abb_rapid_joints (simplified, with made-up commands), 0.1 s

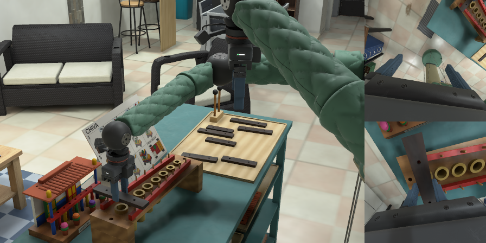R joints 88 12 -100 67 92 -79 82, 930 64 189, 0 -1 -100, -45 -89 0, 35. L joints 119 62 -85 117 -63 110 -119, 589 320 635, 0 0 -100, 0 -100 0, 110. Torso joints 789. Base. Camera 645 1303 1003, 6 -91 -41, -100 -7 0
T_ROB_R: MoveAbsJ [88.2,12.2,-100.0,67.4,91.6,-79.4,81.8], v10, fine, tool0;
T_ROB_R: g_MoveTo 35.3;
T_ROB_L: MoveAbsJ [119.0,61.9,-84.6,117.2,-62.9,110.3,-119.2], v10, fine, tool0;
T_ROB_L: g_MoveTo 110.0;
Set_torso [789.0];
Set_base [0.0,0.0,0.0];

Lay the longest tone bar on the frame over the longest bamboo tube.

T_ROB_R: MoveAbsJ [88.1,12.5,-100.0,67.6,91.6,-79.3,81.8], v20, fine, tool0;
T_ROB_R: g_MoveTo 0.4;
T_ROB_L: MoveAbsJ [119.0,61.8,-84.6,117.2,-62.9,110.3,-119.1], v10, fine, tool0;
Set_base [0.0,-0.1,0.0];
